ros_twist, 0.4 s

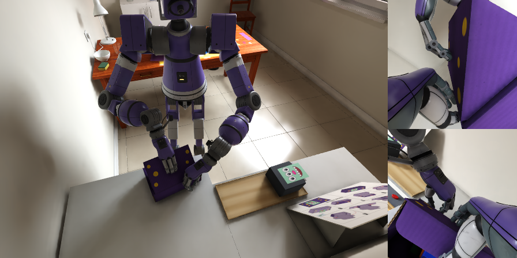R 450 -46 925, 8 4 -100, 89 45 8, 68, tips 16 7 125, 21 91 126, 4 89 125, -13 88 121. L 524 49 860, 30 -12 -95, -40 88 -24, 14, tips 15 -32 124, 21 -61 125, 4 -61 125, -12 -62 122. Base. Camera 893 65 1644, -67 -1 -75, 0 100 -1

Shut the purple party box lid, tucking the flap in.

right_twist: {linear: {x: 0.003, y: 0.002, z: -0.002}, angular: {x: 0.00, y: 0.01, z: 0.00}}
right_gripper: {position: 0.065}
right_thumb: {thumb_x: -0.001, thumb_y: -0.004, thumb_z: -0.003}
right_index: {index_x: 0.000, index_y: 0.001, index_z: 0.000}
right_middle: {middle_x: 0.000, middle_y: -0.002, middle_z: 0.002}
right_ring: {ring_x: 0.000, ring_y: -0.006, ring_z: 0.000}
left_twist: {linear: {x: 0.000, y: 0.000, z: 0.000}, angular: {x: 0.00, y: 0.00, z: 0.00}}
left_gripper: {position: 0.014}
left_thumb: {thumb_x: 0.000, thumb_y: 0.000, thumb_z: 0.000}
left_index: {index_x: 0.000, index_y: 0.000, index_z: 0.000}
left_middle: {middle_x: 0.000, middle_y: 0.000, middle_z: 0.000}
left_ring: {ring_x: 0.000, ring_y: 0.000, ring_z: 0.000}
cmd_vel: {linear: {x: 0.000, y: 0.000}, angular: {z: 0.000}}
